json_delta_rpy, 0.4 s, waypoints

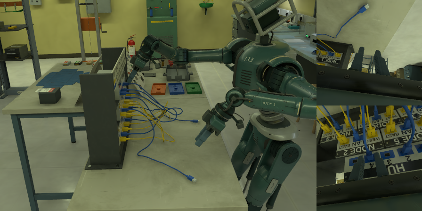R 635 -142 1153, 54 -9 -84, 15 99 -1, 25. L 422 368 1058, 57 -15 -81, 26 97 1, 25. Base. Camera 696 1397 1615, -12 -92 -37, -99 14 -3

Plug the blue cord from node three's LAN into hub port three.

{"right": {"position": {"x": -71.8, "y": 6.6, "z": 8.8}, "rotation": {"roll": 0.1, "pitch": 0.0, "yaw": 9.7}}, "left": {"position": {"x": -0.1, "y": -0.1, "z": 0.1}}}
